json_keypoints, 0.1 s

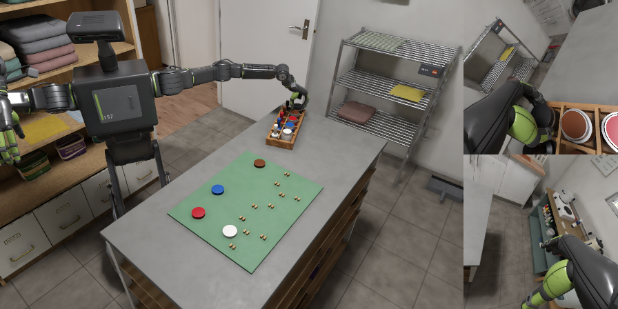R 409 -270 381, 0 0 -100, 100 0 0, 96, tips 15 -12 123, 21 106 124, 4 106 125, -13 107 122, -28 104 102. L 11 875 75, 0 0 -100, -7 -100 0, 42, tips 16 -16 125, 23 -72 125, 6 -75 125, -10 -43 56, -22 -41 51. Base. Camera 1272 53 908, -74 26 -62, 34 94 0
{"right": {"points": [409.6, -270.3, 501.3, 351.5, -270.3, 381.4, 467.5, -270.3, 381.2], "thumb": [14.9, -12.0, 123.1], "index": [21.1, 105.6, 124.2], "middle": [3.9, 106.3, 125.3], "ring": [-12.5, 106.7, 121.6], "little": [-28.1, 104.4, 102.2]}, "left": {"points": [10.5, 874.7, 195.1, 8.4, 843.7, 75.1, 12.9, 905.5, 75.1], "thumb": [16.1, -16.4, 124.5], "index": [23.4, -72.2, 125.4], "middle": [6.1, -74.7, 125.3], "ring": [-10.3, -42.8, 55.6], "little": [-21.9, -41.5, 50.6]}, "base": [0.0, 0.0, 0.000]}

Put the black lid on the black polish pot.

{"right": {"points": [409.8, -270.2, 501.3, 351.6, -270.1, 381.4, 467.6, -270.1, 381.2]}, "left": {"points": [10.6, 874.6, 195.2, 8.3, 841.9, 75.2, 13.0, 907.2, 75.2], "thumb": [15.5, -13.9, 124.5], "index": [23.5, -75.2, 125.4], "middle": [6.0, -78.2, 125.3], "ring": [-10.6, -42.3, 55.9], "little": [-21.5, -41.5, 50.7]}, "base": [0.0, -0.1, 0.000]}
